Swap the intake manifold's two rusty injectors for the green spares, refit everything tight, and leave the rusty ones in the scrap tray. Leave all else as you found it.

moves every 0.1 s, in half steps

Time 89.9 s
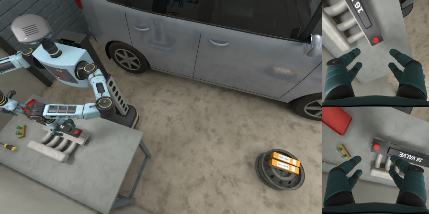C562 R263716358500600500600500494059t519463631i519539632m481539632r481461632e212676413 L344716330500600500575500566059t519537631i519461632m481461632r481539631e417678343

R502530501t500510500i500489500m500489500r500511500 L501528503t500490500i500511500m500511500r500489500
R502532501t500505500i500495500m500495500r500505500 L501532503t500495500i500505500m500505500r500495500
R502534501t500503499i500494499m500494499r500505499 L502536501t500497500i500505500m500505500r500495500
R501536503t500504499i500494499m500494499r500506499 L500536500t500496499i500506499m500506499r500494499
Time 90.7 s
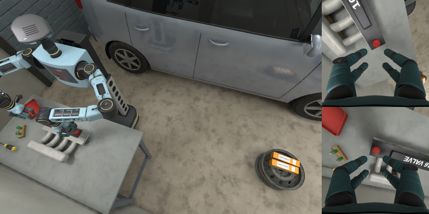C562 R263727357500600500600500494035t519474631i519525631m481525631r481475631e212681414 L343727330500600500575500566037t519527631i519474631m481474631r481526631e418683344

R499526502 L501526503
R501522503500502500500 L501522503
R501520503 L502520501i500499500m500499500r500501500
R501516503 L502516501
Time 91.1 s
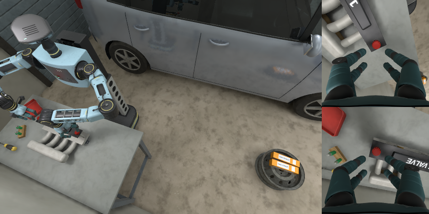C562 R263731358500600500600500494040t519472631i519528631m481528631r481472631e212683414 L344731330500600500575500566040t519528631i519472631m481472631r481528631e418685344

R501514503 L501514503
R501510503 L501510503
L501506503
R500504500
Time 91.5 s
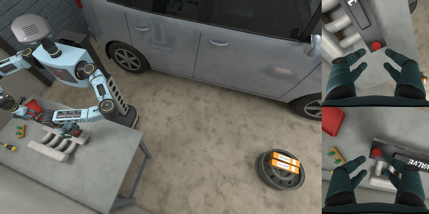C562 R263733358500600500600500494040t519472631i519528631m481528631r481472631e212684414 L344733330500600500575500566040t519528631i519472631m481472631r481528631e418685345

hold
R502500501
hold
R501498503
hold
R501506503t500504499i500495499m500495499r500505499 L501508503t500496499i500506499m500506499r500494499
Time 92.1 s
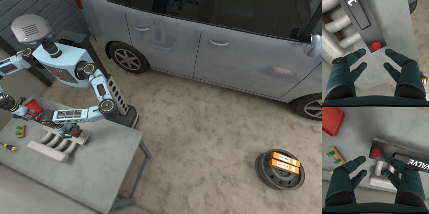C562 R263733357500600500600500494040t519472631i519528631m481528631r481472631e212684414 L344733330500600500575500566040t519528631i519472631m481472631r481528631e418685345

R502522501t500515496i500478494m500478494r500522494 L502524501499500502500t500486496i500521494m500521494r500479494
R504542500500498500500t500506499i500492499m500492499r500508499 L504542500t500494499i500509498m500509498r500491498
R506560499t500516495i500477492m500477492r500523492 L506560501t500485496i500522492m500522492r500478492
R506560499t500494502i500509503m500509503r500491503 L506560501t500505502i500491503m500491503r500509503
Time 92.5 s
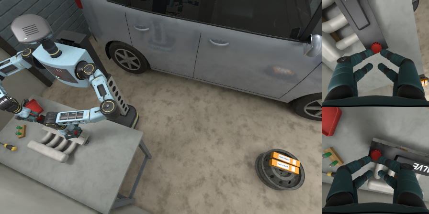C562 R263741357500600500600500494008t519486628i519510627m481510627r481490627e212686414 L344741330500600500575500566009t519515628i519490627m481490627r481510627e419688345

R503548499 L504548500
R502528501t500497502i500504503m500504503r500496503 L503528502t500504502i500493504m500493504r500507504
Rt500514496i500483494m500480493r500520493 L501514503t500494499i500508499m500508499r500492499
Rt500513496i500482494m500482494r500518494 Lt500492498i500512497m500512497r500488497
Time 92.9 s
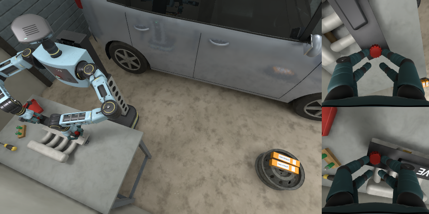C562 R264745357500600500600500494020t519481630i519518630m481509628r481491628e212688414 L344746330499600500575501566022t519520631i519481631m481485630r481515630e420690346

Ri500482494m500487495r500513495 Lt500493498i500512496m500510496r500490496
R503502502498474499500t500511496i500481493m500494497r500506497 L503500507498472499500t500492498i500513496m500507497r500493497
R511502505500428500500t500512496i500479492m500493497r500507497 L507500511500426500500i500514495m500505498r500495498
R517502506499384502500t500513495i500478491m500492496r500508496e504494490 L510500518500384500500t500491498i500515495m500504499r500496499
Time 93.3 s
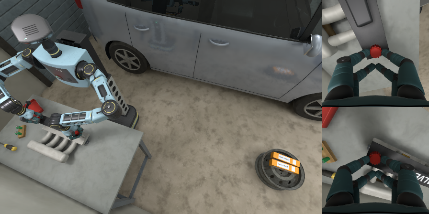C562 R265745357500600500599500517020t519481630i519518630m481506627r481494627e212688413 L345746331499600500557501582021t518519631i519482631m481493627r481507627e420690346

R520502510499360502500t500514495i500477490m500490495r500509495e504492490 L509500522500362500500t500490497i500516494m500505498r500496498
R518502516499352502500i500476490r500510495e499490497 L506500525500352500500i500517494m500505498r500495498
R516502520500348500500t500515494i500475489m500489494r500511494 L500500526500350500500t500489496i500519493m500506497r500494497e502502501
R512502522500348500500t500516494i500474488m500488493r500513493 L494500525502348501500t500488496i500520492m500507497r500493497e498502499
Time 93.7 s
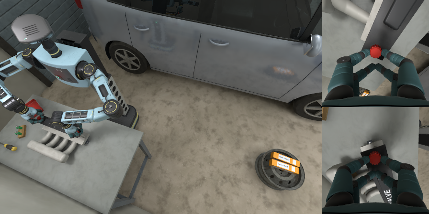C562 R268745359500600500553500585020t519481630i519517630m481505627r481494626e213687412 L346746334500600499477501597020t518519630i519482631m481494627r481506627e421691347

R507502523500348500500t500517494i500473488m500487493 L488500523502348501500t500487495i500521491m500508496r500492496
R503502521500374500500t500518493i500472486m500486492r500514492 L488500519502374501500t500486495i500522491m500509496r500491496
R500502514500420500500i500471485m500485491r500515491 L491500511500422500500i500523490m500510495r500490495
Rt500519492i500470485m500484491r500516491 Lt501485494i500525489m500511494r500489494
